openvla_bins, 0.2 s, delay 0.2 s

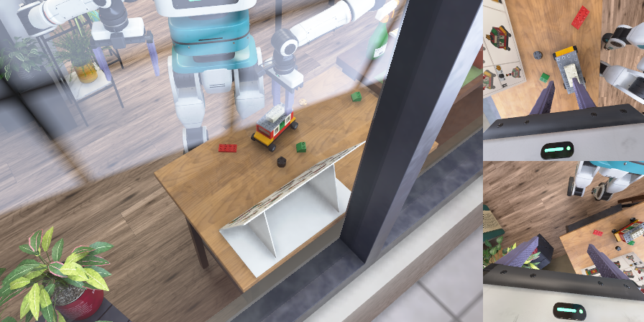R -313 -254 1251, 5 59 81, 99 -10 1, 128. L 135 -180 1434, 5 60 80, -63 -61 49, 46. Base. Camera 1215, -5 -59 -81

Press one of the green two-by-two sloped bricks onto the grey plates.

128 128 128 128 128 128 255 147 157 143 130 154 161 92 128 128 128
